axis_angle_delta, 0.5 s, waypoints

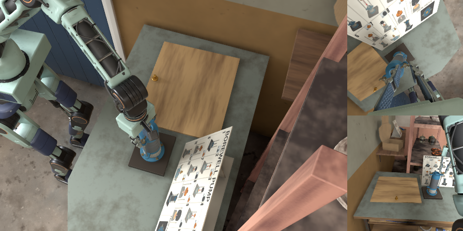R 578 -157 1054, 0 0 -100, -39 -92 0, 30. Base. Camera 799 -537 2054, -13 43 -89, 97 25 -2

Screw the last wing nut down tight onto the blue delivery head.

position: 0.0 0.0 0.1; rotation: 0.00 0.00 -1.00 5.0; gripper: 4.0
base: 0.0 0.0 0.0
